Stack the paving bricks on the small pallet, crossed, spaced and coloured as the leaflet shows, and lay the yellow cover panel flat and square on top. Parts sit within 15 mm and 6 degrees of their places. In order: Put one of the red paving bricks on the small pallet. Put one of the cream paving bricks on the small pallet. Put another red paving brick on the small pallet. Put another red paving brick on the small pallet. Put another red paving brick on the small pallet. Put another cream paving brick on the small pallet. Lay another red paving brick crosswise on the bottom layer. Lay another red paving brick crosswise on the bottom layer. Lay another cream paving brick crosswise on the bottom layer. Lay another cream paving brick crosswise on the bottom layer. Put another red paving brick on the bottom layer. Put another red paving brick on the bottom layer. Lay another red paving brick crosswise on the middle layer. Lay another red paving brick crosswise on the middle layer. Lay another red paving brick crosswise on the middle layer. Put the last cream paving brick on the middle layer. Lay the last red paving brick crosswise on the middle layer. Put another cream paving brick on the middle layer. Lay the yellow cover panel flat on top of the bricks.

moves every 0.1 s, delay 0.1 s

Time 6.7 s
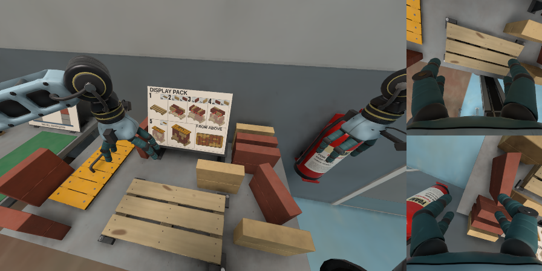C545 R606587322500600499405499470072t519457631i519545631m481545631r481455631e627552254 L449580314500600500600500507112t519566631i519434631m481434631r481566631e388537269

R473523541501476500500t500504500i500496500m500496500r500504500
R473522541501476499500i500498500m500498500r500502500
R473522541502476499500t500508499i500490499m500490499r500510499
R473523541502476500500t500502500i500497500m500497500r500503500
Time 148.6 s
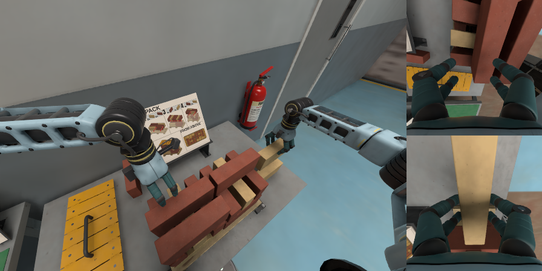C545 R588622358501600500556500417043t518471630i519530631m481530631r481471631e611559284 L470592293509599491570487430063t519539631i519461631m481461631r481539631e393535275

R455441522 L441496514504477506500e471508462
R451447520 L439496512504477506500
R445453518 L438497511504476507500
R441458514 L438497511503476507500
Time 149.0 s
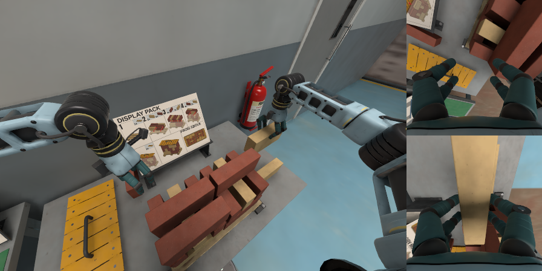C545 R571603367500600500555500417043t518471630i519530631m481530631r481471631e599552295 L448590299505600498589495454063t519539631i519461631m481461631r481539631e381539257

R437465508 L439498513502476505500
R435471501 L439499515501476503500
R434477491 L441501518500476501500
R435482482 L444502520500477498500
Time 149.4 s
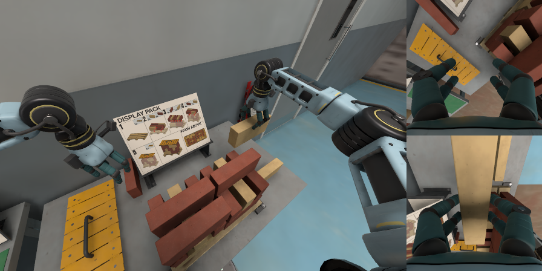C545 R553596369501600500555500417043t518471630i519530631m481530631r481471631e590550300 L431590303502600500597498477063t519539631i519461631m481461631r481539631e377543249

R437486472 L448503523500477495500
R441488464500500501500 L453505526500478492500
R445490457e490498503 L458506530501479490500
R449492452e490495503 L462508533502479488500
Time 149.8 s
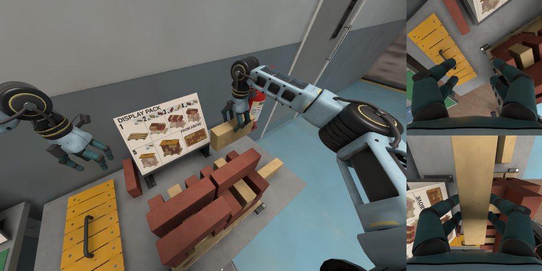C545 R529593359501600501555500417043t518471630i519530631m481530631r481471631e583549303 L412591314511599500599489507063t519539631i519461631m481461631r481539631e376547243

R453493449 L467510538503480487500e503498511
R455494447 L471513542504480487500
R457494446 L475517546505481487500
R458495445 L480523548506481487500
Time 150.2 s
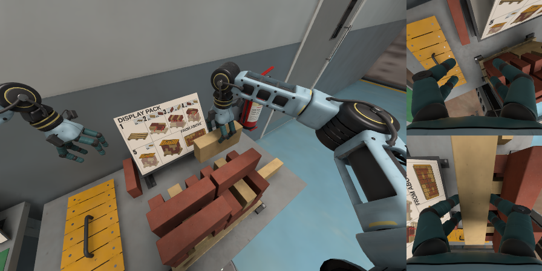C545 R513593342500600501555501417043t518471630i519530631m481530631r481471631e580547304 L402595328526596507592473529063t519539631i519461631m481461631r481539631e377547247

R458496444 L485534546507483487500
R458496445 L490544542507486488500
R456497445 L495555531506490492500
R455498447 L498562520504493496500
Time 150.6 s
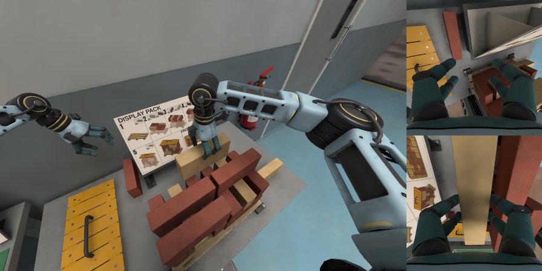C545 R499594324500600501555500417043t518471630i519530631m481530631r481471631e573547306 L398609343538591517581458541062t519539631i519461631m481461631r481539631e380550256

R453501451 L500567510
R453504456 L500569503
R457509464 L501570499502499501500e511522519
R464513473 L502570498e513525519
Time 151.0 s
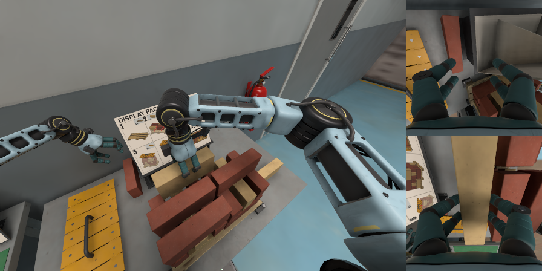C545 R483597309501600501555500417043t518471630i519530631m481530631r481471631e559548307 L398632347539590520579456543062t519539631i519461631m481461631r481539631e383557262

R475516482 L502567498
R485516490 L502562498
R494514495 L503551498
R499510497 L503539498
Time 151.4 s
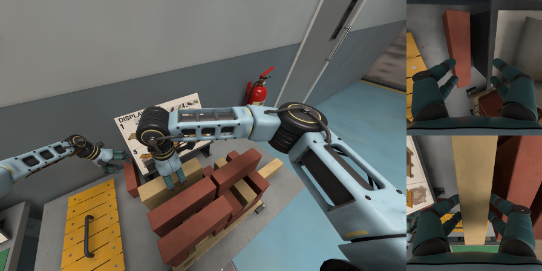C545 R476604305501600500555500417043t518471630i519530631m481530631r481471631e553550307 L398651347539590521578456543062t519539631i519461631m481461631r481539631e387564267

L503523498
R502498498
hold
L501500498
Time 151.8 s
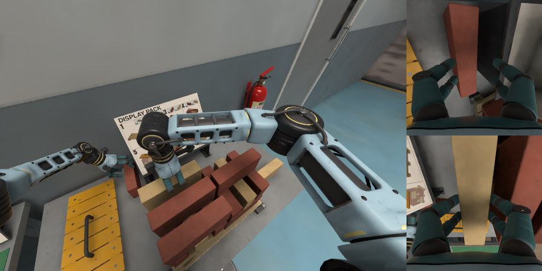C545 R475606305500600500555500417043t518471630i519530631m481530631r481471631e552552307 L398659347539590521579456543062t519539631i519461631m481461631r481539631e390570270

hold
hold
L502517498t500504500i500496500m500496500r500504500
L502534498
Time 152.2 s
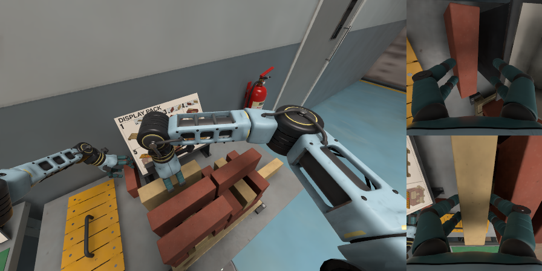C545 R475606305500600500555500417043t518471630i519530631m481530631r481471631e552552307 L398661347539590521579456543064t519540631i519460631m481460631r481540631e391571270

L502539498
L502530498
L502519498
L501512497
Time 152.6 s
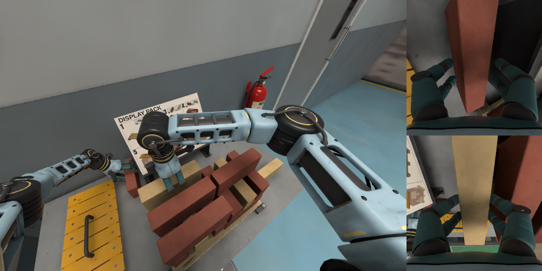C545 R475606305500600500555500417043t518471630i519530631m481530631r481471631e552552307 L398672346539590521579456543070t519543631i519457631m481457631r481543631e399580274

hold
L501501498
hold
hold
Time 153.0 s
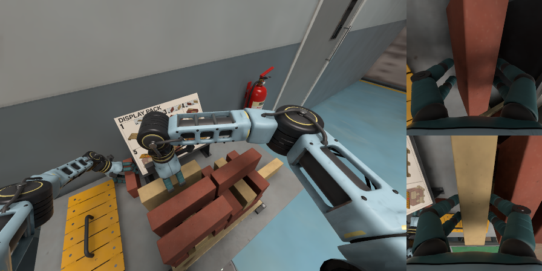C545 R475606305500600500555500417043t518471630i519530631m481530631r481471631e552552307 L398674347539590521579456543070t519543631i519457631m481457631r481543631e400582275

hold
hold
L502497498
L503496498
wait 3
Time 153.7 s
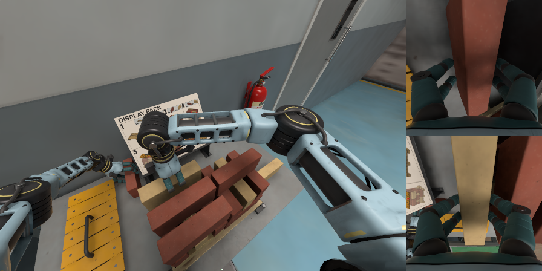C545 R475606305500600500555500417043t518471630i519530631m481530631r481471631e552552307 L398674347538590521579456543070t519543631i519457631m481457631r481543631e400581275

R502497498t501526491i500460483m500460483r500539483 L502498498t500497500i500504500m500504500r500496500
R502502498t500511497i500482495m500482495r500518495 L502499498t500488500i500513500m500513500r500487500
R502501498t500499500i500501500m500501500r500499500
R502499498t500497500i500503500m500503500r500497500 Lt500488500i500512500m500512500r500488500
R502489498t500496500i500505500m500505500r500496500 Lt500495499m500508499r500492499
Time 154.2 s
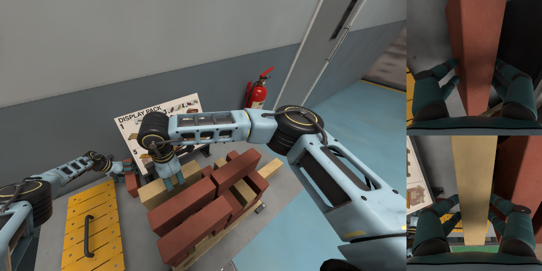C545 R475606305500600500555500417047t518469630i519531631m481531631r481468631e552552307 L398674347538590521579456543055t519535631i519465631m481465631r481536631e400582275

R504477499t500491500i500511500m500511500r500491500 Lt500483496i500527493m500528493r500473493
R512471503t500490500i500509500m500509500r500490500 Lt500471490i500544482m500544482r500457483
R523471508t500493500i500506500m500506500r500493500 L501497497t500468489i500548478m500548478r500453479
R538477515t500498500i500502500m500502500r500497500 L499487496
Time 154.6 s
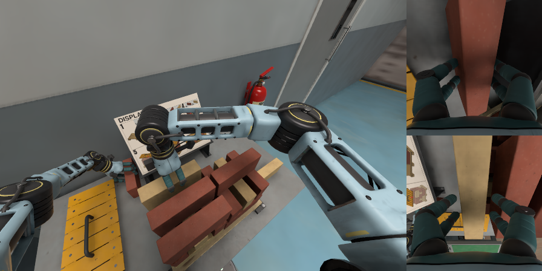C545 R477599306500600500555500417065t518459631i519540631m481540631r481460631e555549307 L398674347538590521579457543049t519531630i519466631m481466631r481531630e400581276

R552482520 L497474494t500472491i500548477m500549477r500457481
R561486522 L496455490
R566489522r500501500 L496439487i500547478m500547478r500459480
R568490521 L497428481501501499500
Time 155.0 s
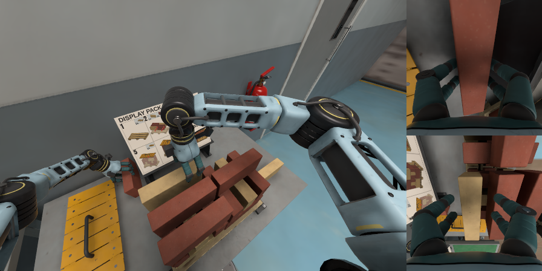C545 R492594311500600500555500417067t518458631i519541631m481541631r481458631e569547306 L398670344538590520579457543044t519527630i519467631m481467631r481527630e395576271

R568492522 L498418475501502499500
R568493523 L502419472501503499500e471460458
R567495524 L505423470501504499500e477467458
R567496524 L510430467500505498500
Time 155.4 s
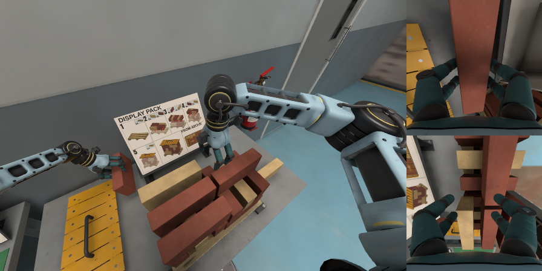C545 R516590322499600500555501417067t518458631i519541631m481541631r481459631e592548300 L396644337537591520581458541044t519527630i519467631m481467631r481527630e380558254

R568497524 L513433465500506498500
R568498524 L517435464500506498500
R568500524 L520437463500507499500
R567505524 L523440462500508499500
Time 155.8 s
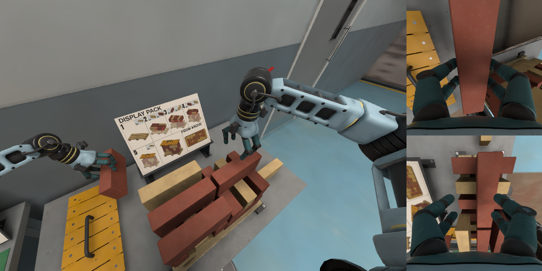C545 R538590330499600500555500417067t518458631i519541631m481541631r481459631e605549291 L401625325539590517583457536044t519527630i519467631m481467631r481527630e376554239

R567511524 L526442463500509499500
R565519523 L530443463500510500500
R562527522 L534444464500511501500
R557536520 L538445465499512502500
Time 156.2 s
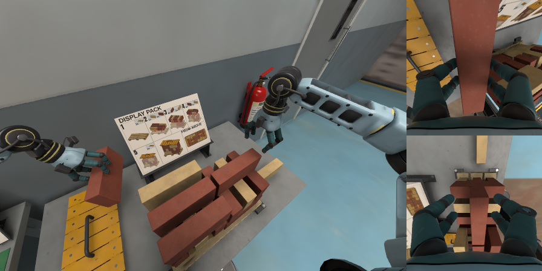C545 R559594339499600500555500417067t518458631i519541631m481541631r481459631e613552284 L409607313540591513586458528044t519527630i519467631m481467631r481527630e375553229

R553544518 L542445468499513502500
R549549517 L545446473499515503500
R546553516 L548447478499516504500
R543556515 L552450486499518504500
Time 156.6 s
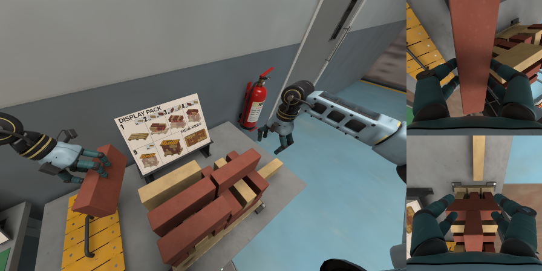C545 R573606346499600499556500417067t518458631i519541631m481541631r481459631e615555281 L421593304538592507591461517044t519527630i519467631m481467631r481527630e375552228

R539559513 L555453494500519504500
R534561511 L558458504500519504500e511476559
R530564510e493518506 L560463512501519504500e519471566
R526566507 L561468520501519504500e528468569
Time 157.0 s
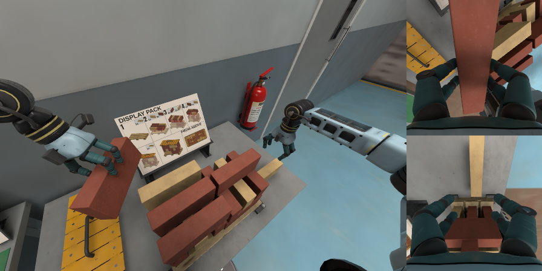C545 R586625351499600499555500417067t518458631i519541631m481541631r481459631e615560281 L438580301533594499594467498044t519527630i519467631m481467631r481527630e376547243

R521566506 L561473526501519503500e536471569
R516565503 L559478531501519503500e543473565
R511561501 L558481534502518503500e550476561
R506550500 L557483536502518504500e556479556
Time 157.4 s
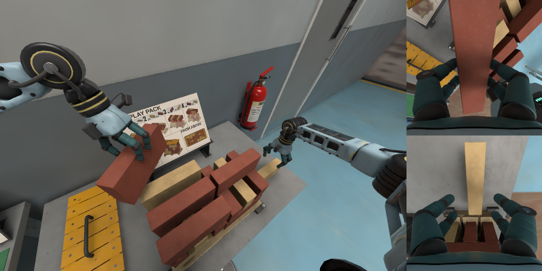C545 R594650354499600499555499417067t518458631i519541631m481541631r481459631e609569284 L460571311526596491593472474044t519528630i519467631m481467631r481527630e390535270

R503538498 L557484537503518504500e561483550
R501523498 L557485537503518503500e565487544
L558486536503518502500e569490538
L558488534503518501500e572493532
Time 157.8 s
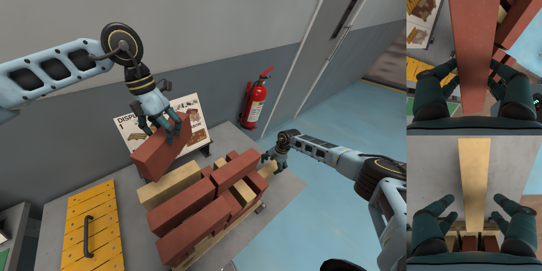C545 R595662354500600499555500417067t518458631i519541631m481541631r481459631e606573285 L476569323520597488587477457044t519528630i519467631m481467631r481527630e406531283

L559490531502518500500e575497525
L560495526502519499500e577500518
L560499521502519499500e580505512
L556507512502519499500e573509506
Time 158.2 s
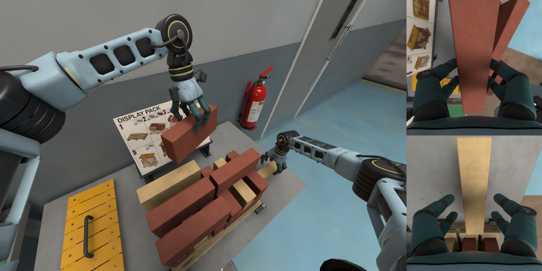C545 R595663354500600500555500417067t518458631i519541631m481541631r481459631e606573285 L496568334515598485576479439044t519528630i519467631m481467631r481527630e430530293

L551515504501518499500e565513501
L541528496501515499500e546517499
R498498497 L531539492501511499500e530521500
L520549491501508500500e516525502
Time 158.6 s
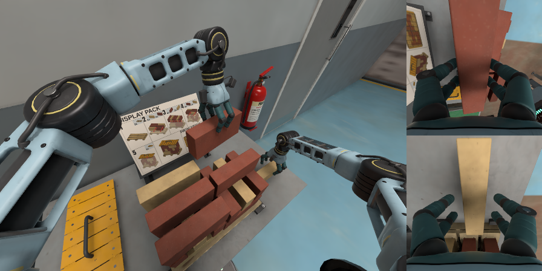C545 R594663354500600500555500417067t518458631i519541631m481541631r481459631e605574285 L516577338512598483560479423044t519528630i519467631m481467631r481527630e453536295

L512553492501505500500e508526503
L506550494501503500500e503523502
L502543495e502521502
L500531497e503516501
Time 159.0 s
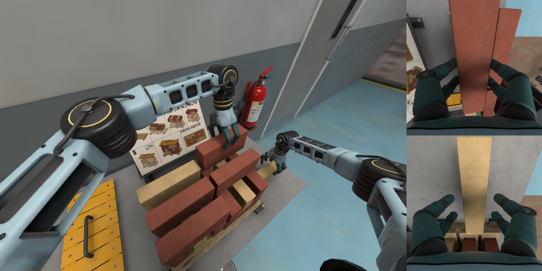C545 R594663354500600500555500417067t518458631i519541631m481541631r481459631e606573285 L521596336511598482555479419044t519528630i519467631m481467631r481527630e455545296

L498520497e502512501
L498508498e502505499
Le502503499
hold
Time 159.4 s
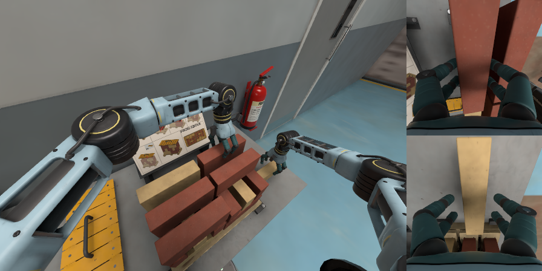C545 R594663354500600500555500417067t518458631i519541631m481541631r481459631e606573285 L521605336511598483555479419044t519528630i519467631m481467631r481527630e454548297

hold
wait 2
R499498498
L498493497
L497496495502500501500
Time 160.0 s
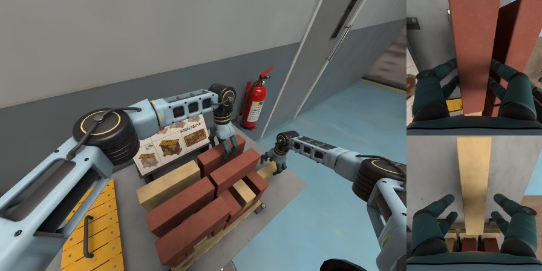C545 R594663354500600500555500417067t518458631i519541631m481541631r481459631e605573285 L521606336511598483555479419044t519528630i519467631m481467631r481527630e454548297

L497499493503501502500
L497502493
L498501495502500501500
L498499497
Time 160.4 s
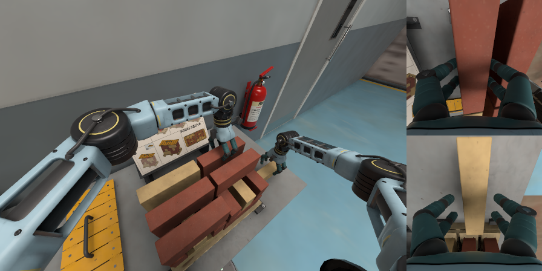C545 R594663354500600500555500417067t518458631i519541631m481541631r481459631e605573285 L521608335509598485555482418044t519528630i519467631m481467631r481527630e453549297

hold
hold
hold
R498508498t500506500i500495500m500495500r500505500 L498500498t500481494i500536487m500537487r500469487
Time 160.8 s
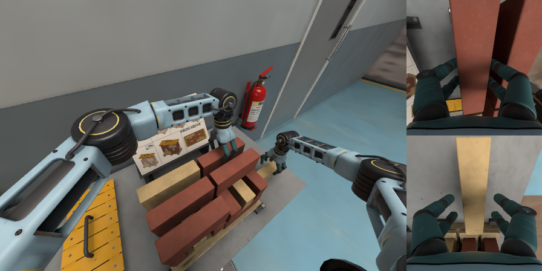C545 R594663354500600500555500417067t518458631i519541631m481541631r481459631e605574286 L521608335509599486555483418044t519528630i519467631m481467631r481527630e453549298

R498517498 L498499498t500493499i500513498m500513498r500489498
R498520498t500505500i500495500m500495500r500505500 Lt500501500i500499500m500499500r500501500
R498517498t500505500i500495500m500495500r500505500 L498497499t500503500i500497500m500497500r500503500
R499510499t500505500i500495500m500495500r500505500 L498493499t500504500i500495500m500495500r500504500
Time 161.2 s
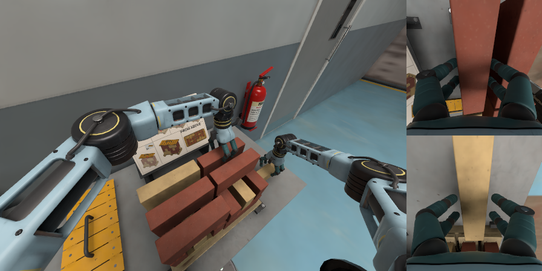C545 R594669354500600500555500417055t518465631i519536631m481536631r481464631e602577287 L521608335509599486555483418049t519530630i519465631m481465631r481530631e453549298

Rt500505500i500495500m500495500r500505500 L498488498t500509501i500493500m500493500r500510500
Rt500505500i500495500m500495500r500505500 L499483498t500509501i500496500m500496500r500510500
R499499498t500500501i500495500m500495500r500505500 L499480498t500505501i500499500m500499500r500506500
Rt500505500i500492499m500492499r500508499 L497476499
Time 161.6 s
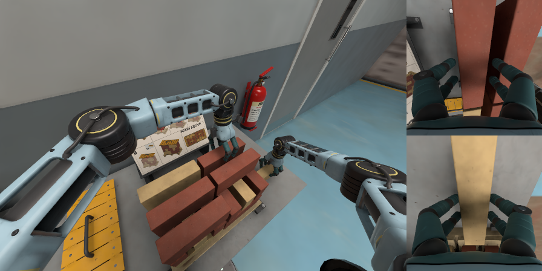C545 R594671354500600500555500417048t518468631i519532631m481532631r481468631e602578287 L521603335509599486555483418063t519539631i519460631m481460631r481539631e453547298

Rt500518495i500473492m500473492r500526492 L492474499e496484498
Rt500530489i500459482m500459482r500542481 L479475501502500501500e484484500
R499496499t500532487i500455477m500455477r500546477 L464479502503500502500e470483500
R499485498i500455477 L448486502504500503500e455488500
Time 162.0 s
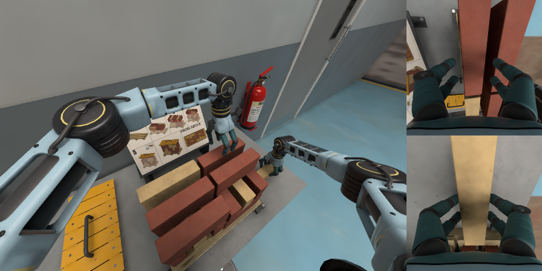C545 R594670354500600500556500417043t518471630i519530631m481530631r481470631e602577287 L517596336509599487555485418062t519539631i519461631m481461631r481539631e451542297

R499471498 L437492501505500504500e446490497
R499450498m500455477 L431497498505500504500e441493493
R498431497 L428500494505500504500
R497413493 L427504490505501504500
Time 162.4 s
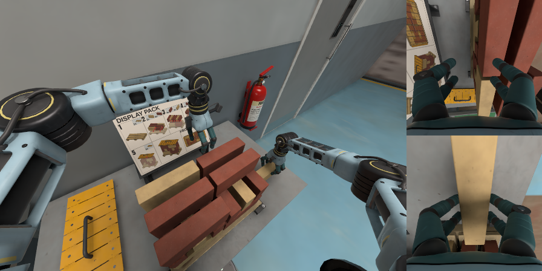C545 R594660353500600500555500417043t518471630i519530631m481530631r481471631e607572283 L493593336504600494556493417062t519539631i519461631m481461631r481539631e426537294

R496410490 L428508488505499504500
R496412488 L430514487504494504500
R497418485 L432519486503487503500
R496421481 L434524484501482502500
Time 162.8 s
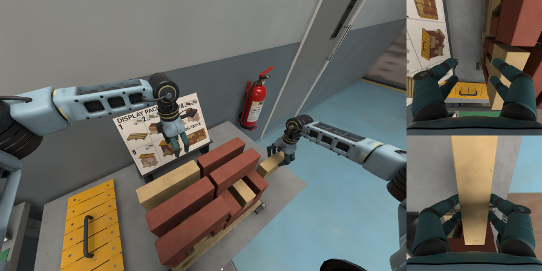C545 R593634350500600500555500417043t518471630i519530631m481530631r481471631e616562277 L471598333501600500561500420062t519539631i519461631m481461631r481539631e407538287

R494422477 L435527483500478501500e456509470
R492423473 L436530481500477501500
R490425469 L437530480500477500500
R488429464 L438531479499477500500
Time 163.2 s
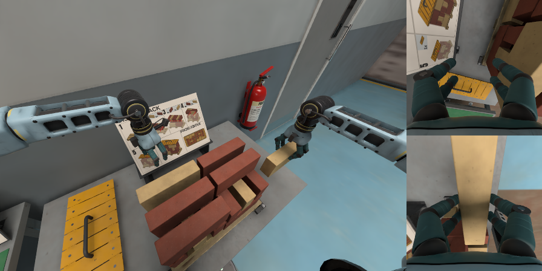C545 R591610341500600500555500417043t518471630i519530631m481530631r481471631e621555270 L449607328500600501579500439062t519539631i519461631m481461631r481539631e392542276

R484436459 L439532478499477500500
R477448452 L440532478500477501500
R470462447 L440533478500477501500
R461477445 L440532478500477501500
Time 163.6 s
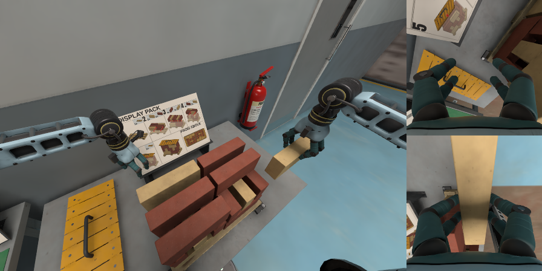C545 R587596329500600501555501417043t518471630i519530631m481530631r481471631e624552264 L432617322500600500591500459062t519539631i519461631m481461631r481539631e384547265

R454489447 L440533478500478500500
R446498452 L440532478500478500500
R440503458 L440533478500478501500
R436505466e489500529 L440533479500477501500
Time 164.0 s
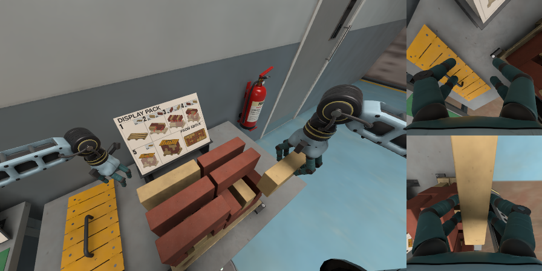C545 R571594313501600501555500417043t518471630i519530631m481530631r481471631e626552259 L412628316501600500599499484062t519539631i519461631m481461631r481539631e377552252

R435505473e483499541 L440533480500477501500
R440506480e478500546 L441534480500478500500
R448507485e475501544 L441535481501478501500
R462510490e480501533 L443537482501479501500
